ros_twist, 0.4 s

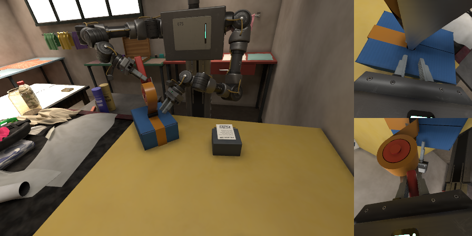R 444 -191 1094, -14 74 -65, -69 -55 -48, 22. L 442 -113 920, 48 -57 -67, -76 -65 0, 30. Base. Camera 1167 187 1366, -80 -25 -54, -25 97 -8

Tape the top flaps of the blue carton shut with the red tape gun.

right_twist: {linear: {x: -0.038, y: -0.028, z: -0.006}, angular: {x: 0.06, y: -0.07, z: 0.00}}
right_gripper: {position: 0.000}
left_twist: {linear: {x: 0.000, y: 0.000, z: 0.000}, angular: {x: 0.00, y: 0.00, z: 0.00}}
left_gripper: {position: 0.030}
cmd_vel: {linear: {x: 0.000, y: 0.000}, angular: {z: 0.000}}
